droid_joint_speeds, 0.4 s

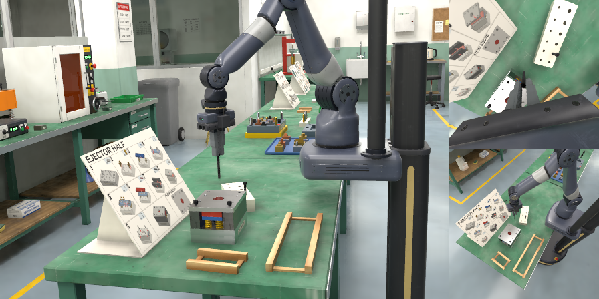R joints -38 35 93 -1 52 74, 402 266 208, 0 -1 -100, -57 -82 1, 12. Torso joints 592. Base. Camera 5 1712 531, 25 -95 -21, -97 -24 -5

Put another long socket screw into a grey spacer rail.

[-0.20, 0.30, -0.47, 0.01, 0.17, -0.32, 1.00, 0.000, 0.000, 0.000, 0.000]
